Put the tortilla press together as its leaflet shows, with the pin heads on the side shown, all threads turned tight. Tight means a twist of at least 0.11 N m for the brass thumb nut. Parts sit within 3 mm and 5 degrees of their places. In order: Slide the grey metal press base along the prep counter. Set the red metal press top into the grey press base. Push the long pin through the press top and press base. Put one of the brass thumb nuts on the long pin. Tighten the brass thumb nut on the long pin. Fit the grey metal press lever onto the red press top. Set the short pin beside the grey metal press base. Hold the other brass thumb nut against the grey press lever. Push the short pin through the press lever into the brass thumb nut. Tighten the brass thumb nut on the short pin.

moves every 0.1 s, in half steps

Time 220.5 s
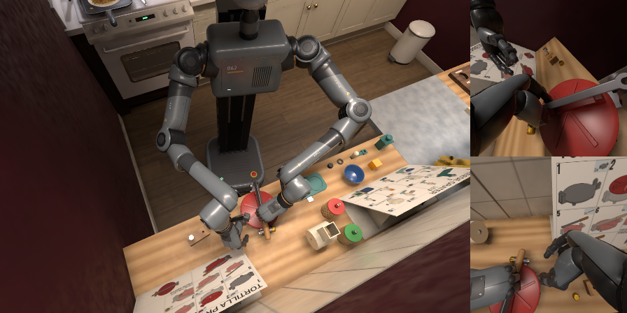C563 R520731291545578544500549413018t517522623i526570625m506544575r487540567e452704368 L541756313495600497584506554000t515459621i524449623m506455564r486458556e621684390

hold
hold
hold
hold
hold
hold
hold
hold
L502512503
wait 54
Lt506486494i499518491
hold
hold
hold
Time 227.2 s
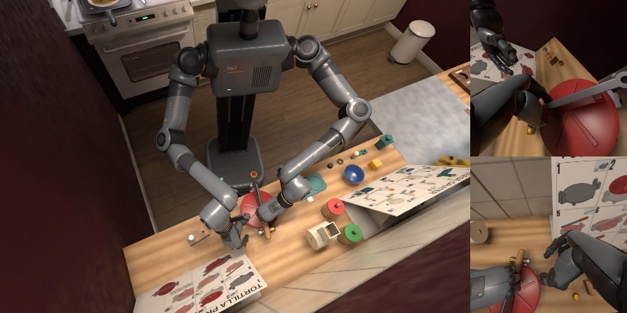C563 R519731291545578544500549413018t517522623i526570625m506544575r487540567e452704368 L540756313495600497584506554000t515460621i524450623m506455564r486458556e621684390

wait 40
Lt504485495
hold
hold
hold
hold
hold
hold
hold
hold
hold
hold
hold
hold
hold
hold
hold
hold
hold
hold
hold
hold
hold
hold
hold
hold
hold
L502512503
hold
hold
hold
hold
L502512503502500499500
hold
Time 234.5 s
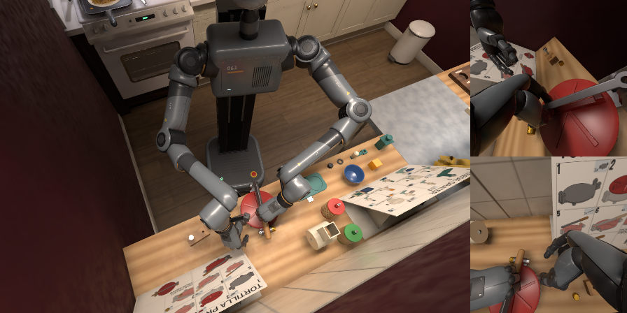C563 R520731291545578544500549413018t517522623i526570625m506544575r487540567e452704368 L540756313495600497584506554000t515460621i524449623m506455564r486458556e621684390

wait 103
Lt503486495
hold
hold
hold
hold
hold
hold
hold
hold
hold
hold
hold
hold
hold
hold
hold
hold
hold
hold
hold
hold
hold
hold
hold
hold
hold
hold
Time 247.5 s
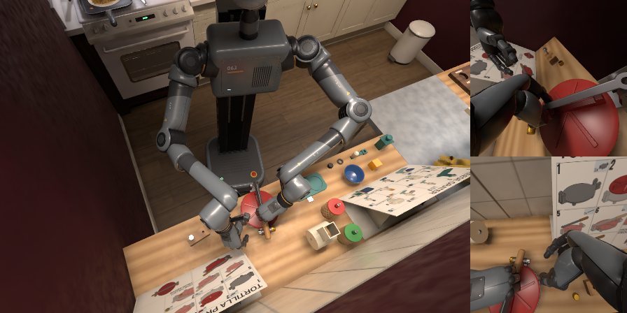C563 R520731291545578544500549413018t517522623i526570625m506544575r487540567e452704368 L541756313495600497584506554000t515459621i524449623m506455564r486458556e621684390

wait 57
Lt505486495
hold
hold
hold
hold
hold
hold
hold
hold
hold
hold
hold
hold
hold
hold
hold
hold
hold
hold
hold
hold
hold
hold
hold
hold
hold
hold
hold
hold
hold
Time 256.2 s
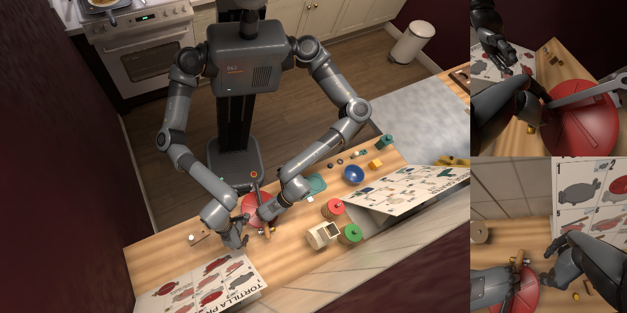C563 R520731291545578544500549413018t517522623i526570625m506544575r487540567e452704368 L541756313495600497584506554000t515460621i524449623m506455564r486458556e621684390

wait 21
L501508502
L501504502
L501500502500500500500
L500494500
L500490500498498504500
L500488500497496510500e509496506
